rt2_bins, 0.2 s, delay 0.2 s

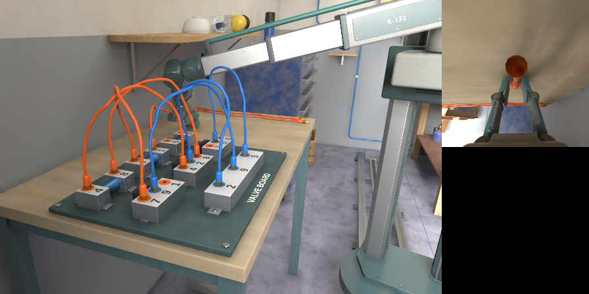R 292 -746 20, -51 -13 -85, 26 -97 0, 24. Base. Camera 1192 42 355, -76 -55 -34, -59 81 0

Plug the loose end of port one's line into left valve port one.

0 128 128 128 128 128 128 255 128 128 128
